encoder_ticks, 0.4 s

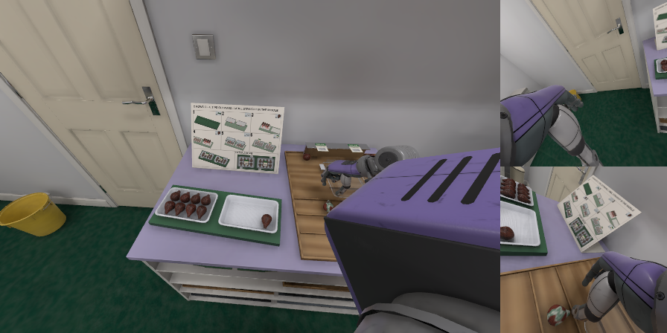R joints -23 48 47 108 72 -58 -19, 308 -514 888, -1 1 -100, 100 3 -1, 24, tips 15 19 124, 15 74 125, 7 44 74, -10 41 66. L joints 24 68 50 114 79 -109 7, 349 471 1181, 0 0 -100, -100 0 0, 96, tips 15 12 123, 21 -106 124, 4 -106 125, -13 -107 122. Torso joints 465. Base. Head -34 42. Camera 139 -47 1359, 61 -42 -68, -56 -83 0
1791,2591,2584,3274,2870,1383,1838,24,15,19,124,15,74,125,7,44,74,-10,41,66,2326,2827,2615,3340,2942,812,2129,96,15,12,123,21,-106,124,4,-106,125,-13,-107,122,465,0,0,2048,1657,2531

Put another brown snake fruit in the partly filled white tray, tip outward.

1709,2501,2721,3209,2983,1345,1630,24,14,20,124,15,74,125,6,43,74,-10,41,66,2326,2827,2614,3340,2941,812,2129,96,15,12,123,21,-106,124,4,-106,125,-13,-107,122,465,0,0,2048,1658,2531
